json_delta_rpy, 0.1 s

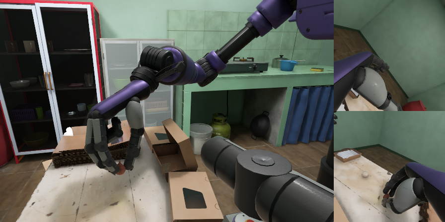R 801 -30 94, -1 35 -94, 96 25 8, 16, tips 27 60 218, 41 100 219, 11 103 219, -18 73 99, -39 73 89. L 789 397 311, 51 -86 -2, -85 -51 13, 168, tips 26 18 216, 37 -182 218, 7 -183 219, -22 -184 213, -49 -181 180. Camera 774 463 405, -20 -93 -32, -98 21 0

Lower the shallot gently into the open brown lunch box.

{"right": {"position": {"x": -4.3, "y": -4.3, "z": 3.0}, "rotation": {"roll": 0.5, "pitch": 0.2, "yaw": 4.1}, "grip": 0.00}}
